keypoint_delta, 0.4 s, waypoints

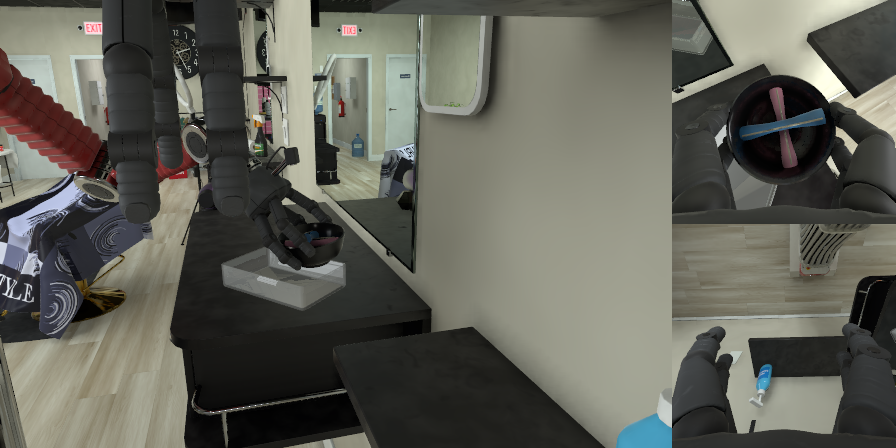R -81 38 264, 0 100 0, -24 0 97, 126, tips 18 -74 147, 18 74 147, -18 74 147, -18 -74 147. L -43 238 720, 67 72 -21, -29 0 -96, 94, tips 19 57 147, 18 -54 147, -18 -47 147, -18 48 147. Camera 318, -1 27 96, 100 2 0

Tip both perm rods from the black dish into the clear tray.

R500501499500499500500499500 L450502589478499495500499455t500491501i500513500m500509500r500491500
